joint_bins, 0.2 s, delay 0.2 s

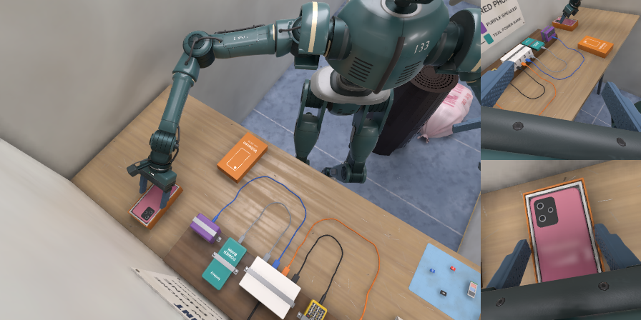R joints 70 83 -85 75 -105 40 29, 500 -656 57, 54 -28 -79, -47 -88 -2, 80. L joints 50 34 -4 118 -76 90 -35, 399 125 357, 15 -92 -37, -94 -2 -34, 110. Torso joints 422. Base. Camera 740 -307 891, -43 -9 -90, -12 99 -4

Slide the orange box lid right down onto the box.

132 130 132 131 128 136 126 187 128 128 128 128 128 128 128 255 128 128 128 128
